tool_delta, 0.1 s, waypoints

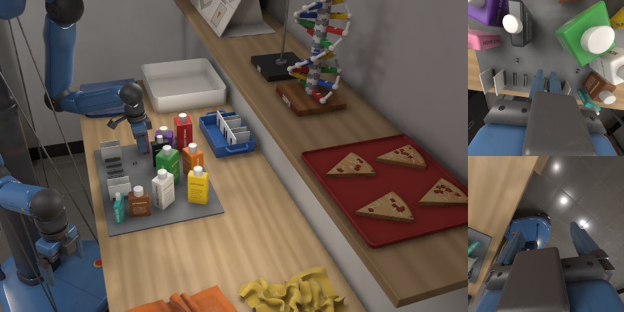R -412 981 815, 0 100 0, -44 0 -90, 94. L -294 983 1371, 7 100 3, 33 0 -94, 14. Base. Camera 1133, 2 59 81, 100 -4 0

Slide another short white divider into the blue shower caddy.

R500500500 L456522511500505499500 B500500500
